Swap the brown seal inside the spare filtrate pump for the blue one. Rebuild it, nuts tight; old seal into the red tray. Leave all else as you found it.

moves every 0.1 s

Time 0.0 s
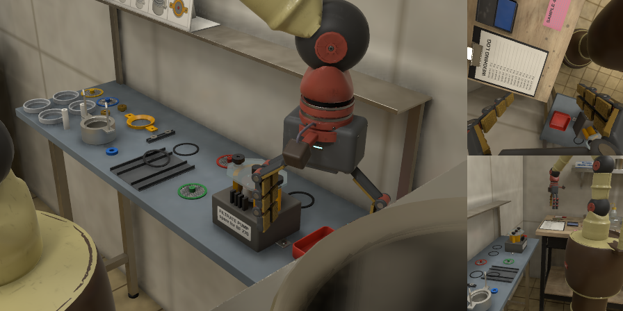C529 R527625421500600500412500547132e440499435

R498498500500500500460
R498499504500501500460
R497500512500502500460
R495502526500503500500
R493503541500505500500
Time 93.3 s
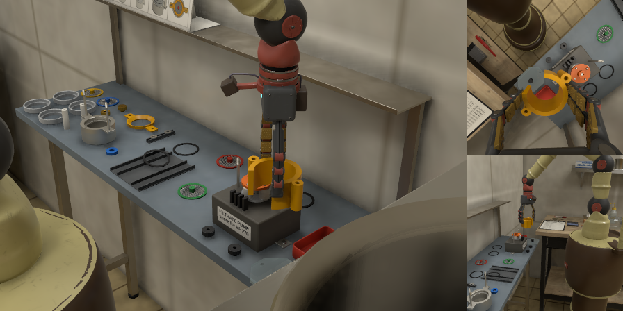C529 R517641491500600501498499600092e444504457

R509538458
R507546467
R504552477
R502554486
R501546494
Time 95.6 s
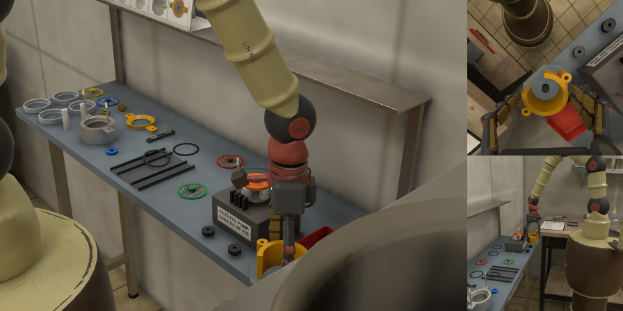C529 R521676475500600500499500600108e465519458

hold
R499495499
R499488499
R499477500
R497463503
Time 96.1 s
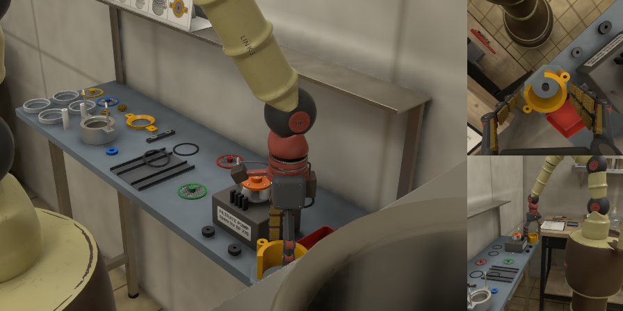C529 R521672475500600500498500600108e462517457

R496453507500501500500
R495449514500502500500
R493454523500503500500
R491464534500503501500
R488476543500503501500
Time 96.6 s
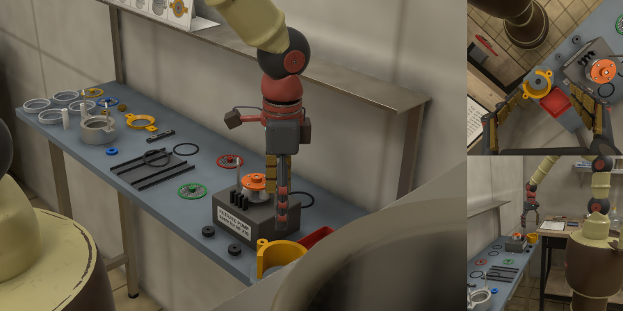C529 R519650484501600500502500600108e449507457

R487488551
R485497555501502500500
R484504556501503501500
R485509552
R488513542501502500500
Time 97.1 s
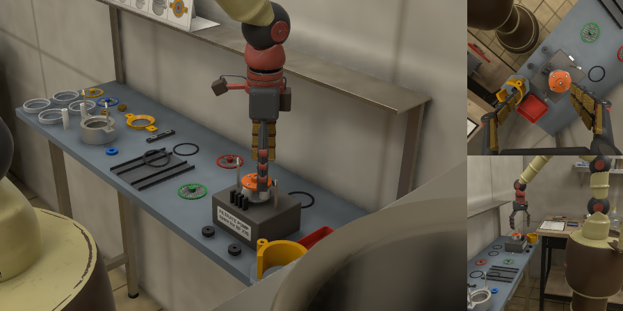C529 R512649510500600499506501600108e448509468

R492519528
R495527513
R498530503
R499525499
R500515499
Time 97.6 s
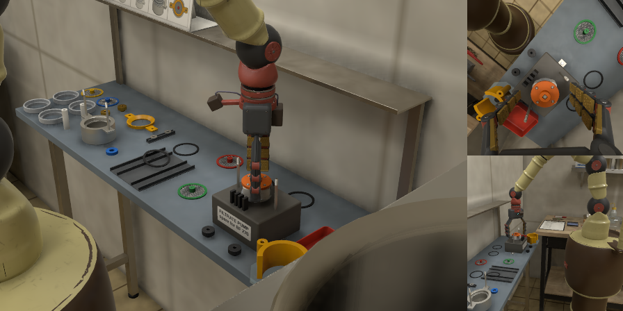C529 R510662518500600499507501600108e453515475

hold
hold
hold
hold
R499499499500500500460
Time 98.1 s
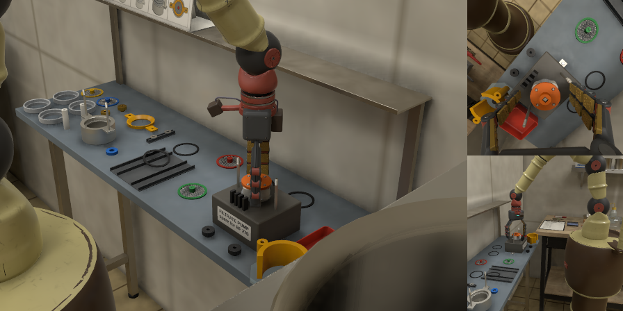C529 R510663518500600500507500600108e454516475

R499499499500500500460
R499499499500500500460
hold
hold
R499498500500500500460
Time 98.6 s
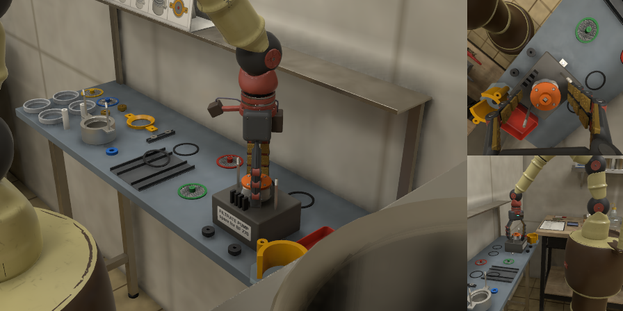C529 R511664518500600500507500600098e454516475

R499498500500500500460
R499498500500500500460
hold
hold
hold
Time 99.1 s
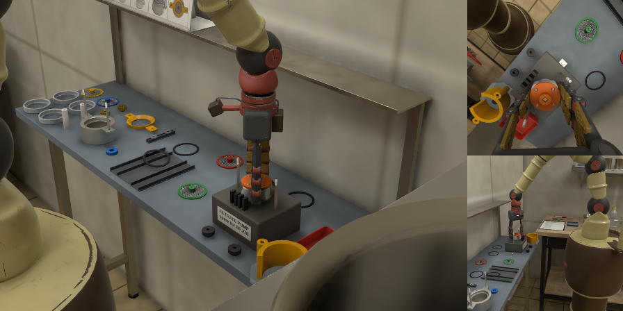C529 R511664518500600500507500600059e454516476

hold
R498498499
R498491499
R498481499
R499470499
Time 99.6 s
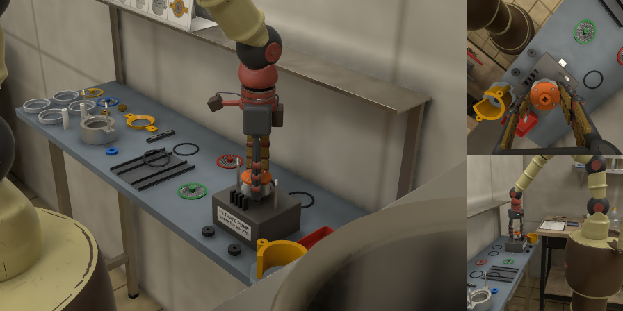C529 R511660518500600500507500600059e453514474

R498464499
R493461501500498500500
R486461503500494500500
R472469508500489500500
R459481512499484501500
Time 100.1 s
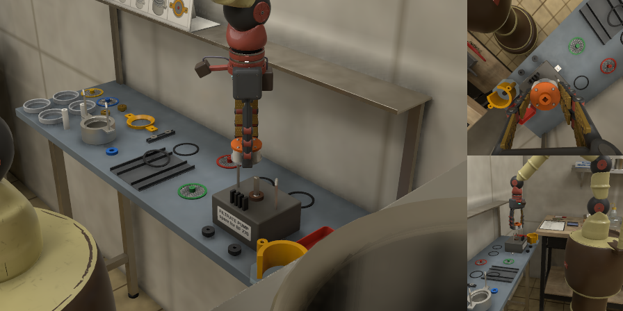C529 R503643520501600500497500600059e442506468

R449496515499481501500
R448506516500480500500
R451520514501480500500
R457531512500479501500
R466542509500479501500
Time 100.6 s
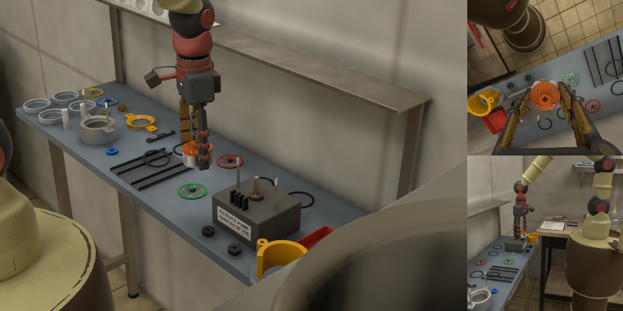C529 R480651527501600499462501593059e433505471

R475549507501479501500
R484554504501480501500
R490555502501481501500
R494549500501486500500
R497540500501491500500
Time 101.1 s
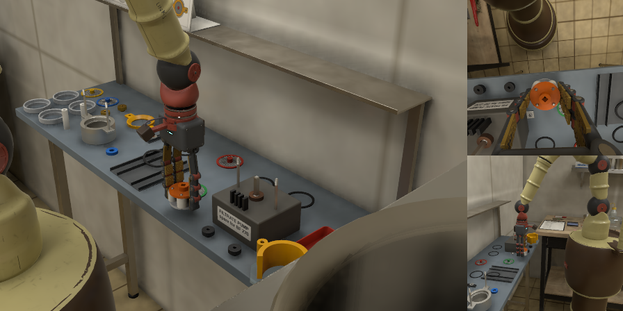C529 R473677529500600499437500577059e440517485

R499525499501495500500
R500514498
R501504499
hold
hold
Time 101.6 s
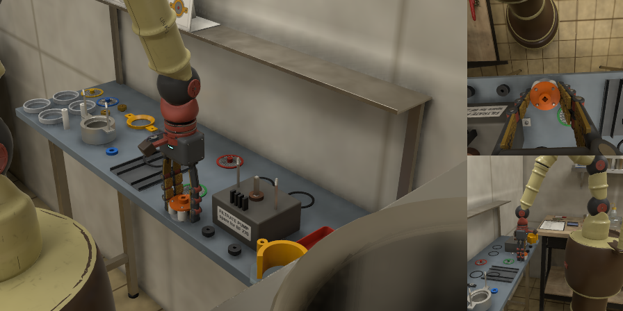C529 R473683529500600500434500575059e443521489

hold
hold
R501500499
hold
hold
R500498499
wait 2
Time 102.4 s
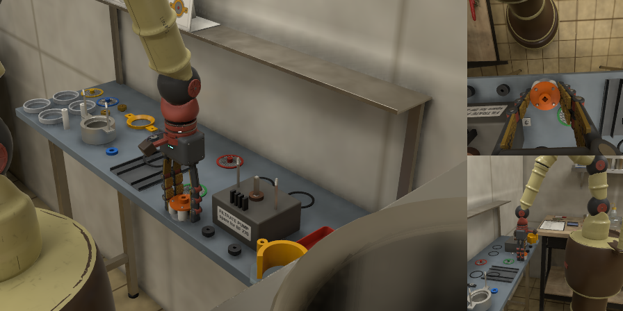C529 R473683529500600500434500575059e443521489

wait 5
R500498499500500500513
hold
hold
hold
hold
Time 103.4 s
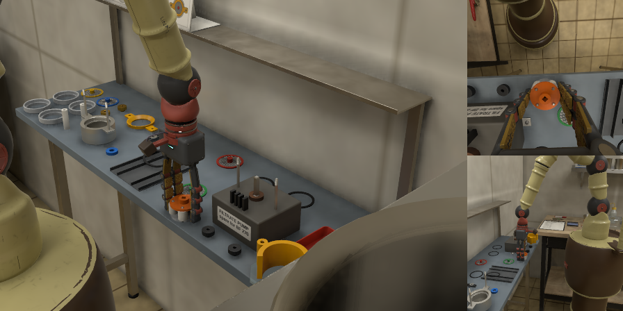C529 R473683529500600500434500576065e443521489

hold
hold
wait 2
R500496499
R500492499
R500484499
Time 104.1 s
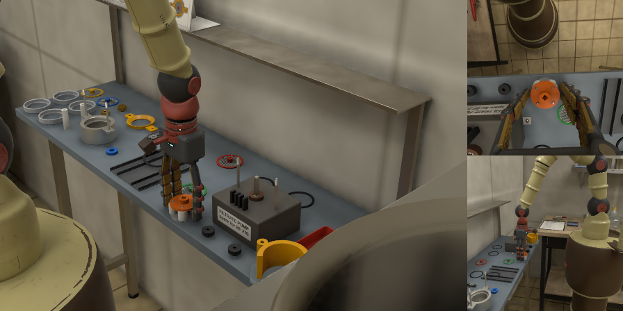C529 R473681529500600500434500576072e443520488

R500478499
R505468498500502499500
R510462496500504500500
R518455494500508500500
R524453492500511500500
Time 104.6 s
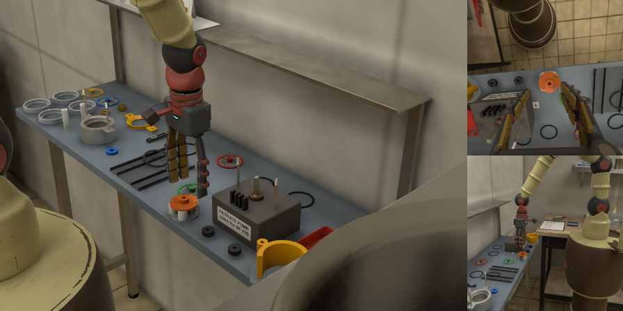C529 R478664528500600500440500580072e438512479

R529453490500514500500
R530454490500515500500
R532454490499515500500
R533455490499515500500
R534461488499515500500
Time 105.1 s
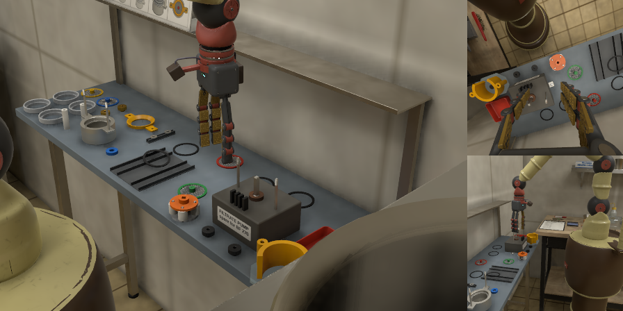C529 R492644524500600501460500592072e436504468

R534468488499516500500
R532484489499516500500
R529500491500516500500
R523521492500515500500
R518535494500515499500
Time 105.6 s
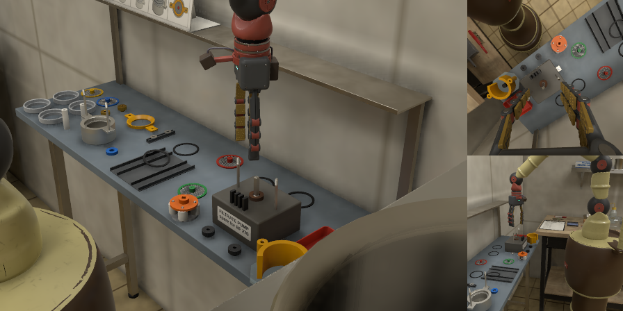C529 R508641519499600500488499599072e442505467

R511546496499514499500
R506550497500514499500
R502546498500511499500
R499537498500507499500
R498524499
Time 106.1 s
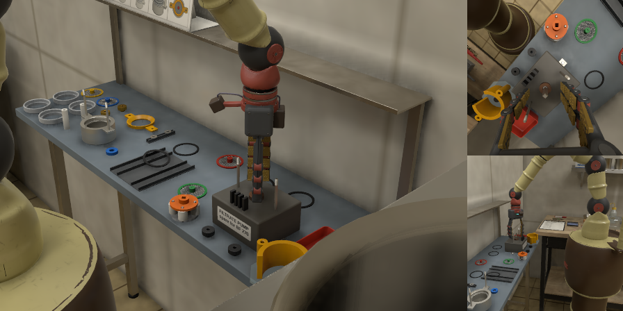C529 R511663518499600499507501600072e454515475

R498514500
R499505500
hold
hold
hold
hold
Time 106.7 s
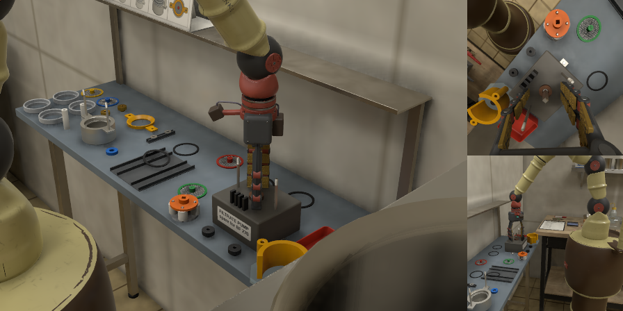C529 R511666518500600500507500600072e455517476

hold
R498498500
hold
R498498500
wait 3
R499498499500500500460
R499498499500500500460
R499498499500500500460
hold
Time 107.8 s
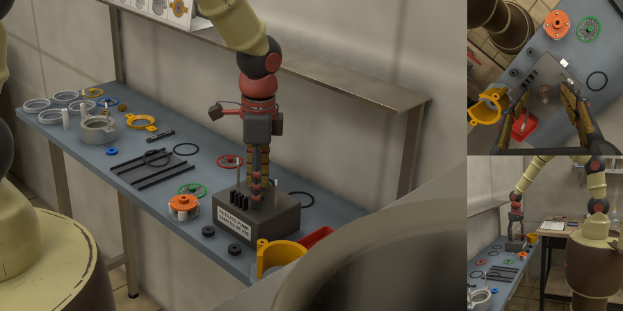C529 R511666518500600500507500600072e455517476

hold
R499498500500500500460
R499498500500500500461
hold
R498499499
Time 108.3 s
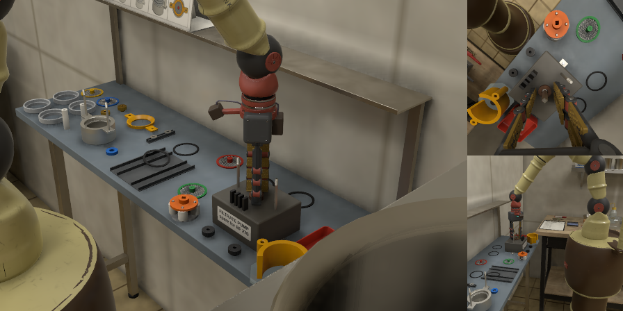C529 R511665518500600500507500600040e455517476

hold
hold
hold
R499496500
R499491499
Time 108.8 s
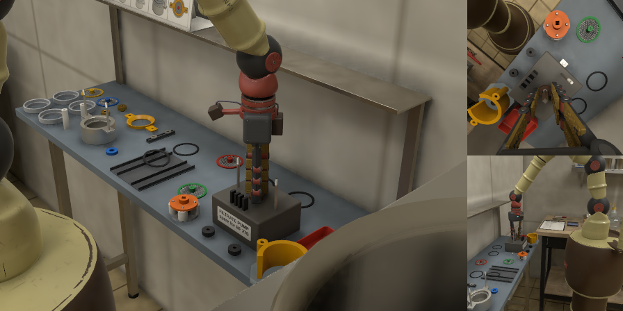C529 R511665518500600500507501600028e455517476

R499483499
R498475499
R499471500
R499470500
R502471497500499500500
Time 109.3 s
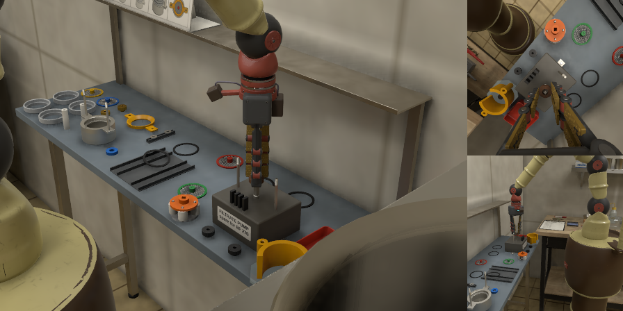C529 R510654518500600500507500600028e450512472

R509471492500497500500
R519475484500492500500
R530483474500487500500
R539491467500483500500
R543498464500481500500
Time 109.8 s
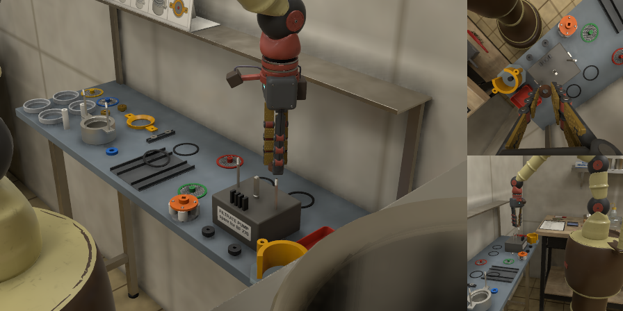C529 R522644509500600501490499600028e451509466

R542506465499480500500
R538514468499480499500
R532524473499480499500
R525534478499479498500
R519542483500480498500
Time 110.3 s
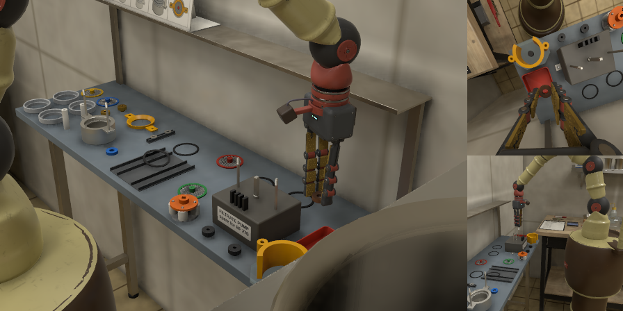C529 R540654494499600500457499590028e466517464

R511545489500480499500
R506541494500483499500
R501530498500487499500
R499517500500492499500
R498506500
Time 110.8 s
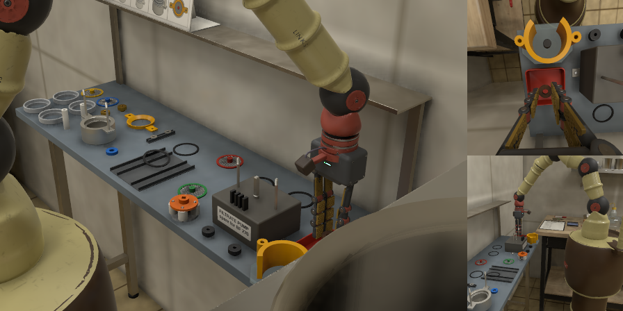C529 R544672491499600500435500576028e476526465

R498500500500499499500
hold
hold
R499504500
R499510501
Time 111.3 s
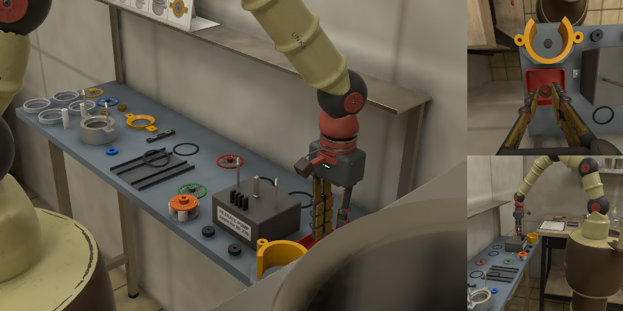C529 R544673491500600500434500575028e476527466

R498517500
R499520500
R498517499
R498512499
hold
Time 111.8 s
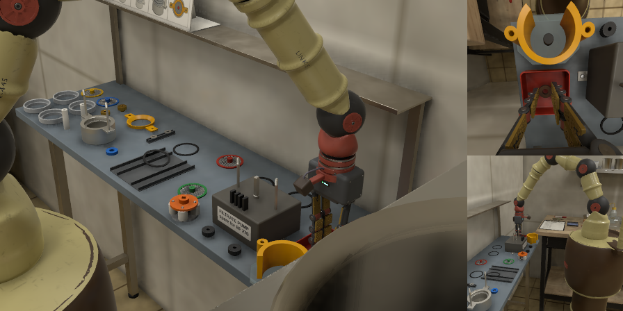C529 R544682491500600500434500576028e480532467

R499500500
hold
hold
R499498500500500500510
R499498500500500500507
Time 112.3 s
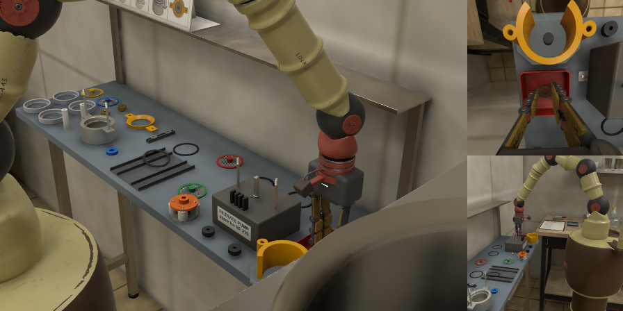C529 R544682491500600500434500576028e480532467

hold
hold
hold
hold
R498496499
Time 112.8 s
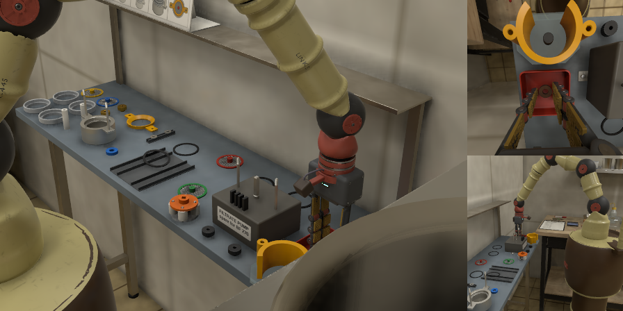C529 R544682491500600500434500576035e480532467

R498491499
R498484499
R499478499
R493473496500499500500
R484469490500498500500
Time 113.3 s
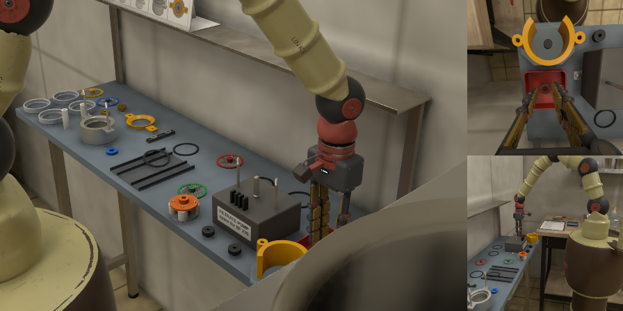C529 R543673490500600500434500575035e476528466

R472464488500495500500
R462460489500491500500
R454462497500488500500
R450467506500487501500
R448475516499487501500
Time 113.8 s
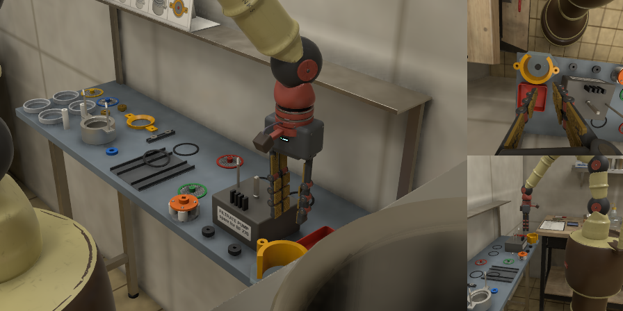C529 R522656489501600501422500563035e457512460

R448482524499487501500
R449489531499487501500
R450494536500487501500
R453498539500487501500
R454502541501487501500
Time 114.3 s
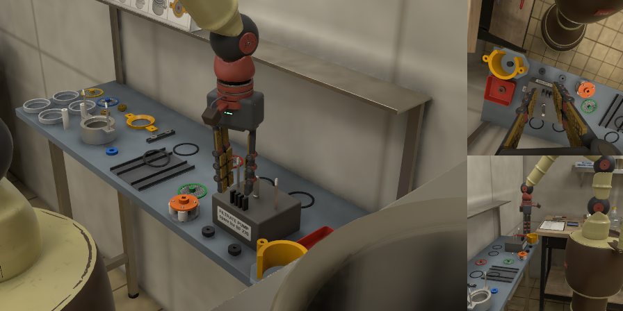C529 R498652505501600499410502544035e441506463

R456505543501487502500
R458507544501487502500
R459508545500487501500
R460510546501487501500
R461511546501487501500
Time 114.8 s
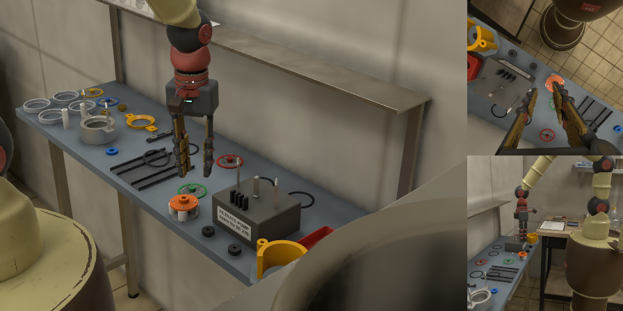C529 R478657528501600499403501523035e435507473

R462513546501487501500
R463513547501487501500
R463513547501488501500
R464513547502488501500
R463513547502487501500
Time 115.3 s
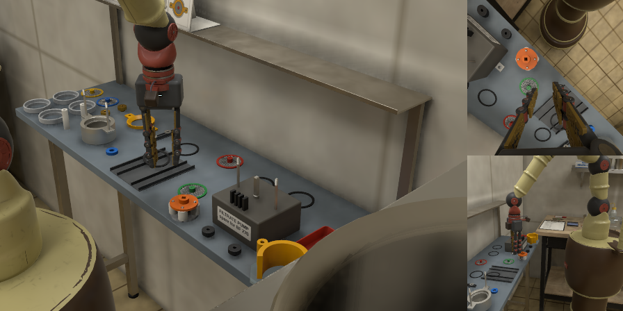C529 R460664551501600499400501502035e431513488

R463513547501487501500
R463513547501487501500
R464514547501487501500
R464514546501487501500
R464513546501487500500
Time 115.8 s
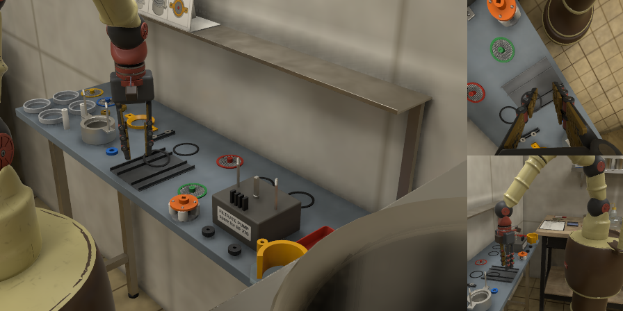C529 R443670572500600499402500482035e425522505

R464513546502487500500
R464513545502487501500
R466513543501487501500
R472510537501489501500
R480507526501492501500
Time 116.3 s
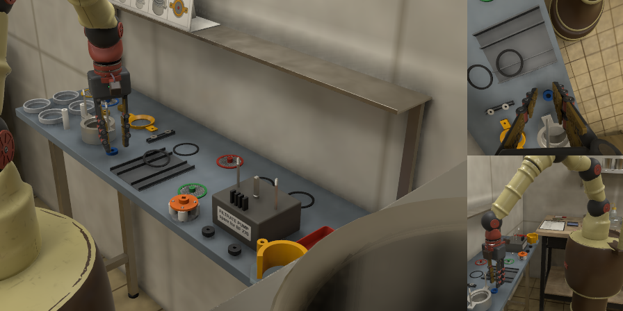C529 R426677595500600499408500460035e417533520

R488503514501495501500
hold
R499499500501499500500
hold
hold
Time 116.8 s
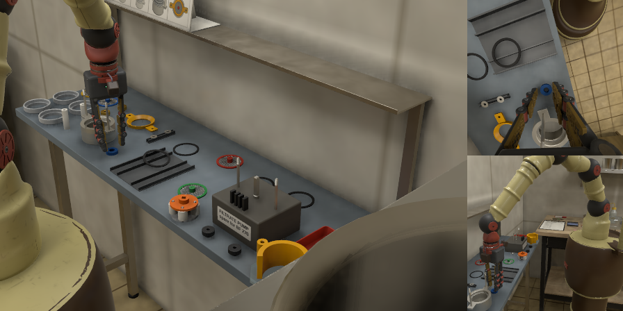C529 R423678598500600500410500457035e415535522

hold
R500498499
hold
R501497498
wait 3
R501499499500500500505
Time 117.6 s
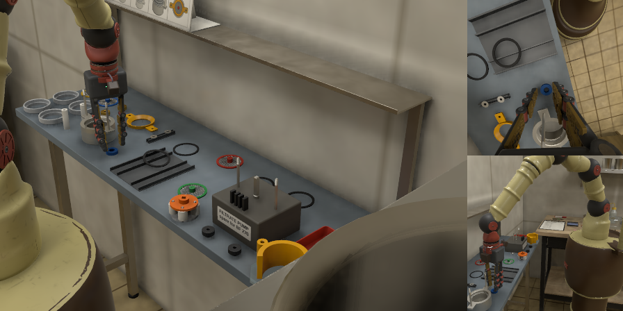C529 R424678598500600500410500457035e416535522

R499500499
R498502500
R497503500
R499503499
R500503499
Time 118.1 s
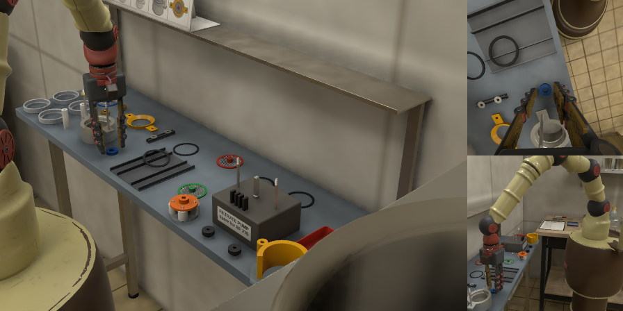C529 R423680598500600500410500457040e415537523

R501503499
R501503499
R500503498
R500503498
R500502498
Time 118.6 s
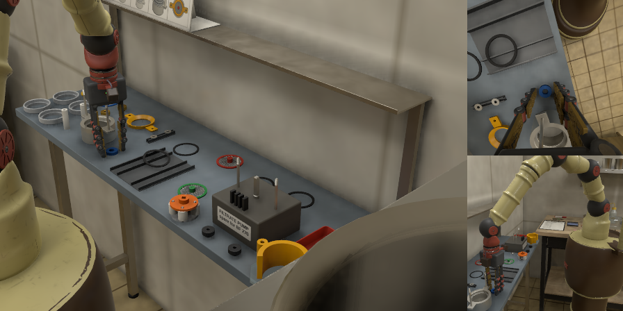C529 R423683598500600500410500457040e415538524

R501501499
R501500499
R500501499
R500498499
hold
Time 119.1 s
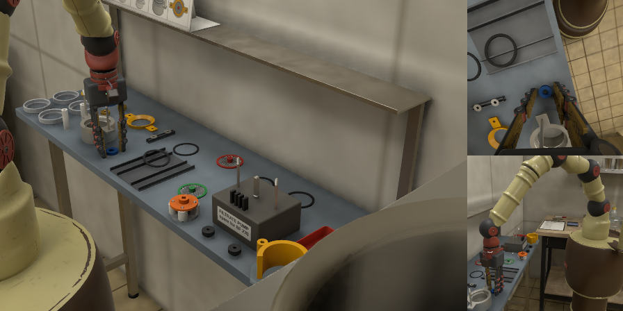C529 R423683598500600500410500457040e415539524

hold
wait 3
R500498498500500500483
hold
hold
hold
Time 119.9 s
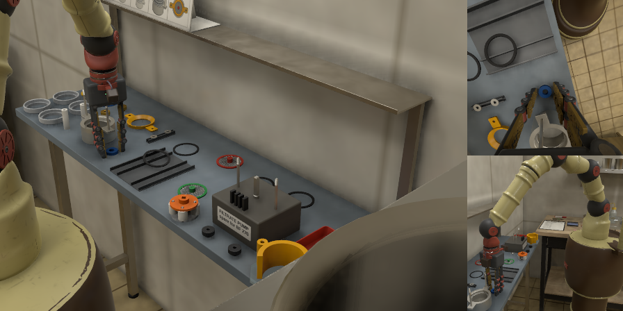C529 R423683598500600499410500457035e415538524

R501499498
hold
hold
hold
R500495498
